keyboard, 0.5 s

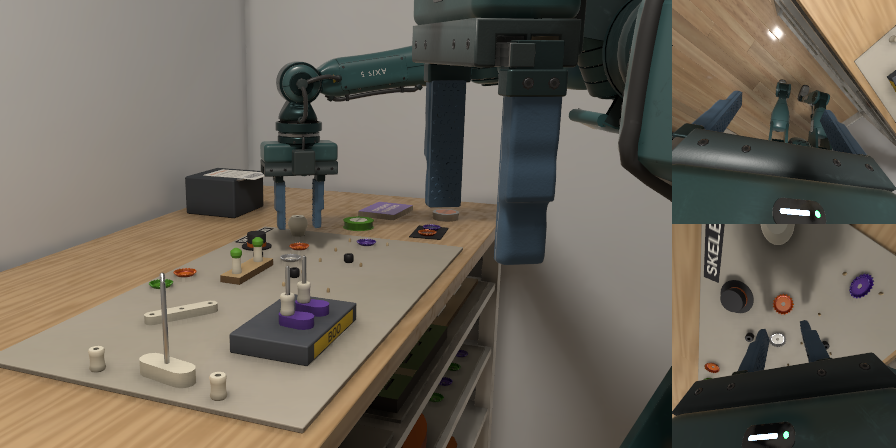R -56 256 1082, 0 100 -1, 97 1 24, 45. L 73 80 367, 0 100 0, -14 0 99, 110. Base. Camera 1165, 0 24 97, 100 0 0

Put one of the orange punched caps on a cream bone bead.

R> a1 f5 w21
